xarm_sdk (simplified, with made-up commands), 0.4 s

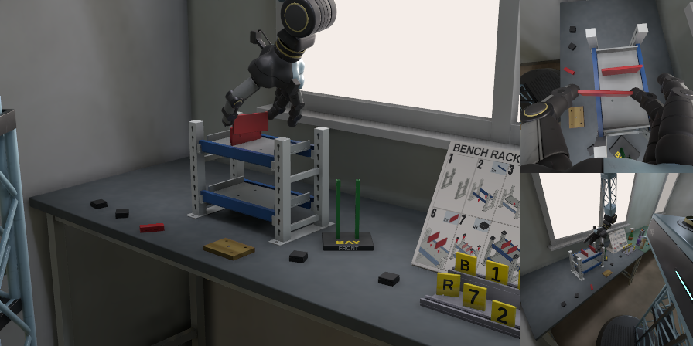R 466 -449 254, 38 47 -79, 74 -67 -4, 89, tips 0 -59 176, 30 95 176, 0 53 178, -30 94 176. Camera -1200 -755 604, 95 17 -27, 17 -99 -1
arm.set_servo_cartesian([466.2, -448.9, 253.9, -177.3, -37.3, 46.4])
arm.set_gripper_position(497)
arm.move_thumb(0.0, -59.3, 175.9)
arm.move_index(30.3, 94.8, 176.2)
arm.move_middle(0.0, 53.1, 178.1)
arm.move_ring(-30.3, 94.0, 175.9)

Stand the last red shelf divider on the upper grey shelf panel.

arm.set_servo_cartesian([492.6, -485.8, 236.0, -181.4, -39.8, 56.3])
arm.set_gripper_position(416)
arm.move_thumb(0.0, -48.1, 175.6)
arm.move_index(30.3, 94.5, 176.2)
arm.move_middle(0.0, 36.0, 176.8)
